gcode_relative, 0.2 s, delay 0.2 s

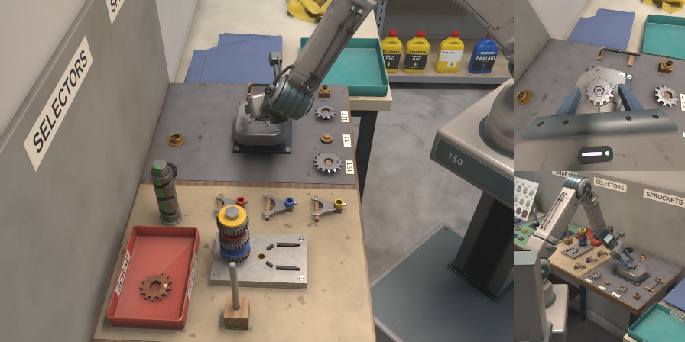R 375 -450 75, -30 -70 -64, -92 39 0, 71. Base. Camera 994 284 809, -45 -56 -70, -77 64 -2

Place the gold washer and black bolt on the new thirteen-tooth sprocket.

G91 G1 X-34.1 Y-1.4 Z14.5 A8.0 B-1.8 C3.3 S34.7
